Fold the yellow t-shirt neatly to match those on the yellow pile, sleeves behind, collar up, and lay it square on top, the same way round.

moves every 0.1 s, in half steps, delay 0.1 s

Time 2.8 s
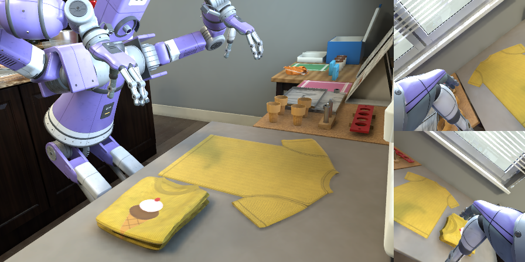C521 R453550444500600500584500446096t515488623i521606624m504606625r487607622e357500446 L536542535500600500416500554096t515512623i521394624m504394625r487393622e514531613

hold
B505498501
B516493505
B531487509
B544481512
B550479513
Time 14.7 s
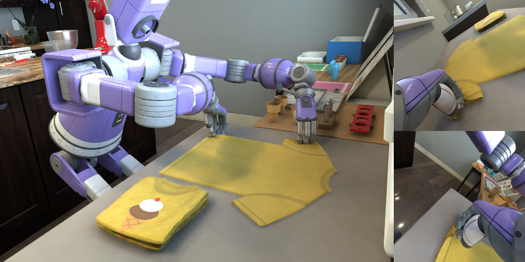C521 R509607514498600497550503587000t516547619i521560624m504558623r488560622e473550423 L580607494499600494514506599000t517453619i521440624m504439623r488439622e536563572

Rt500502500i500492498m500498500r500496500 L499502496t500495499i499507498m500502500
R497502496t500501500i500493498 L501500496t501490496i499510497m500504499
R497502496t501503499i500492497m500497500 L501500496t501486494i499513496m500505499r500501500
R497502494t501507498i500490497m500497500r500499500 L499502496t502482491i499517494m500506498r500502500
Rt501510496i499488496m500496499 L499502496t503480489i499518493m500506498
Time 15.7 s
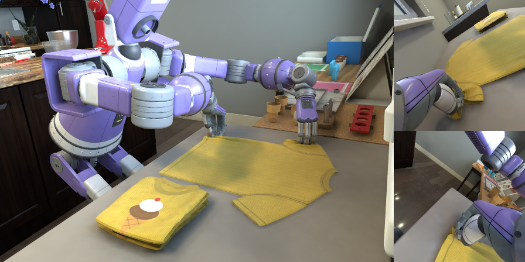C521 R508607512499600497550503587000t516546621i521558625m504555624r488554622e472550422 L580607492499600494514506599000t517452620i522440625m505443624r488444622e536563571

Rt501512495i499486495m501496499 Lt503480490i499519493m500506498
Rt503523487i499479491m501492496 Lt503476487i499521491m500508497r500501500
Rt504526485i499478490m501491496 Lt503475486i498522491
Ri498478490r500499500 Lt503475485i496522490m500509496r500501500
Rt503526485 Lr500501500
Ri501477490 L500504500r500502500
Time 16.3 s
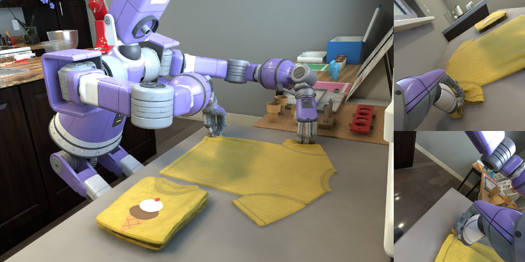C521 R507607512498600497550503587000t515547621i519557625m504554624r488552622e472550422 L580607492499600494514506599000t518451620i526442625m504444624r488446622e536563571

Rm501491496 Lt502476486i490517492m501509496
Rt505526485r500499499
Rm501490495 Li490518492
Ri500476489 Lm500510496
Rt504527484r500499500 Li493521491
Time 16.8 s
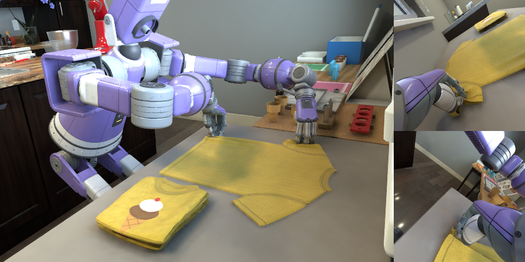C521 R508607512499600497550503587000t516547621i519558626m504554624r488551621e472550422 L580607492499600494514506599000t517449620i527443625m504444625r488448622e536563571

Lt504477486i495523490m501511495
Li497524489r500501500
hold
hold
Lm501512494
hold
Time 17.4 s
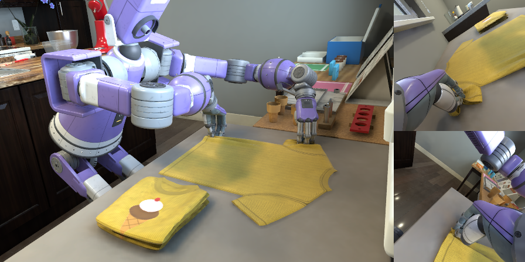C521 R508607512499600497550503587000t517548621i522557626m505553624r488550622e472550422 L580607492499600494514506599000t516448619i524442626m504442626r488449622e536563571

hold
hold
Lt504477486
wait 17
R498498498502500500500 L498490498504504499500
R495492497506500497500 L497476496507506497500
R495486497509500496500 L497464493509506494500
R495486497509500496500t503526485 L494462489509506494500e508470486
R497486494507500497500m500489495r500499500 L491464483509508494500
R497486493507502495500 L488466482507508495500
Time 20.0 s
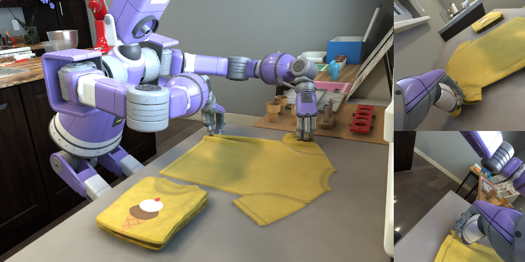C521 R507604511501600503550497587000t517550620i523556626m505554625r488550622e468551418 L579600490503600500519499598000t516448619i524442626m504442626r488449622e537557568

R494486491509500494500 L488468478507506495500
R496488491509500496500t503525485i497477489r500499500 L485466476509506494500
R494486489507500497500 L482466471509508494500
R494488489507500495500i497476489 L484468471509508494500
R493488487507500495500 L481468467509506494500
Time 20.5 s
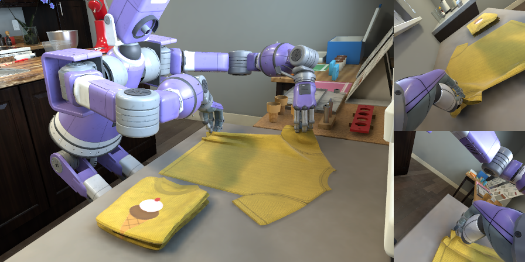C521 R506601509505599509550489586000t516550620i521557626m504554625r488549622e464552414 L576592485508599506524492597000t516447619i524442626m504442626r488449622e538553563

R491488487507500497500m501489494 L479470465509506494500
R491488485509500496500r500499500e474496481 L479472463507506493500
R491490485509500496500 L478474461507506493500
R493490485507500497500 L476476460509506492500
R491490485507500497500 L476478460509506492500e498474460
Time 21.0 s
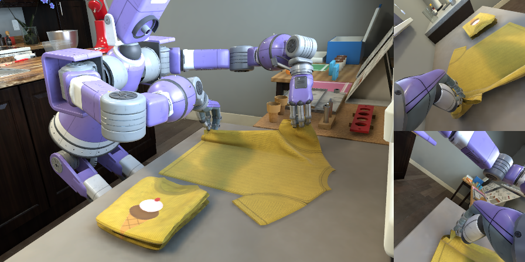C521 R504598506509598517549481585000t516550620i522556626m504554625r488549622e457552409 L570584476514598513529483594000t516447619i524442626m504442626r488449622e539548554

R491492483507500495500 L475480458509506494500e494476458
R491494485507500495500 L476482460507506495500e494478458
R496496491506500497500 L485490474
L497496493502502498500
L500500500
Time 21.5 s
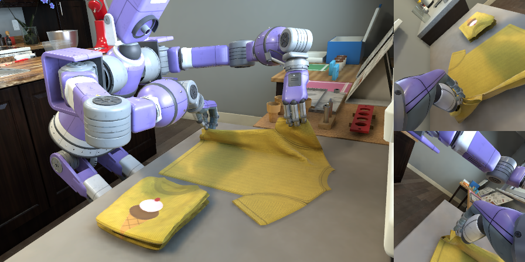C521 R502596502513596523548473584000t516550620i522556626m504554625r488548622e450553405 L565579466521596519533475591000t516447619i524442626m504442626r488449622e538542544

R500500500
hold
hold
hold
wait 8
R497502494504500497500 L491506483504502497500
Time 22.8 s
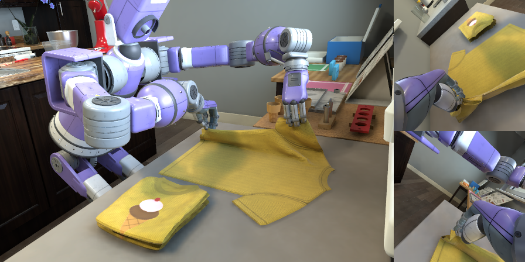C521 R502596502513596523548474584000t516550620i522556626m504554625r488548622e450553405 L565579466521596519533475591000t515447619i524442626m504442626r488449622e538542544

R491502487507500497500 L479512465507504493500
R488506482507500497500 L473516454509506492500
R491506483507500497500 L473518456509506492500
R491508485509500496500 L475522458509506492500
R491508485509500494500 L476524460508506490500
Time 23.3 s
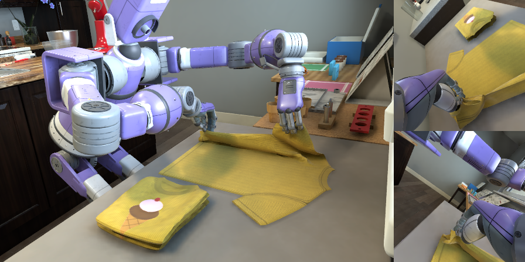C521 R500597500516595528547468582000t516550620i522556626m504554625r488548622e444555402 L560582458526594523535468588000t515447619i524442626m504442626r488449622e536542535

R493508485507500495500 L476526462508506490500
R493510485507500497500 L479528463508504490500
R493512487509500496500 L481528467506504491500
R493512487509500494500 L479532467508506490500
R492512489509500494500 L482532471508506490500
